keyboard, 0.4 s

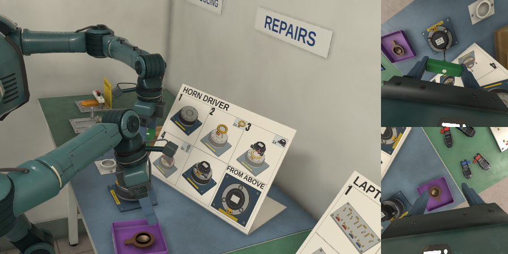R -37 559 768, 35 94 -1, 10 -4 -99, 80. L -74 527 1031, 0 100 0, 23 0 97, 75. Base. Camera 707, 4 42 91, 100 -9 0

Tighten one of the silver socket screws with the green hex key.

L> a1 q47 x10
